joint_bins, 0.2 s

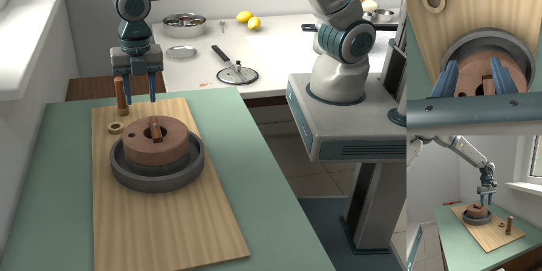R joints -21 33 -4 90 2 57 95, 586 173 147, 1 0 -100, -98 -20 -1, 44. Torso joints 455. Camera 450 1011 602, -1 -83 -56, -100 2 0

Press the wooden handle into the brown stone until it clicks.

143 134 125 117 129 136 113 103 128
